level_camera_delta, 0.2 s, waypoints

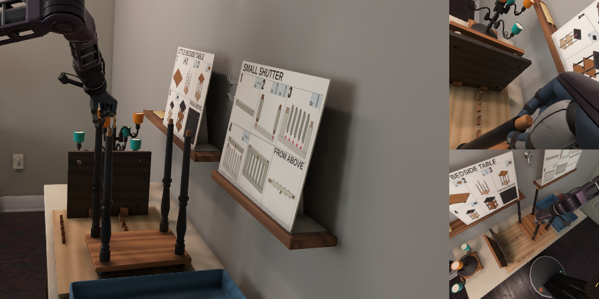R -343 292 1435, -1 100 1, 27 0 96, 5, tips 13 28 104, 13 56 105, 5 37 61, -8 34 54, -18 33 49. Base. Camera 707, 2 23 97, 100 -9 0

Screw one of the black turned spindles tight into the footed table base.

R500501501499531500495t501510497i501490497m500500497r500500498l500500499 B500500500
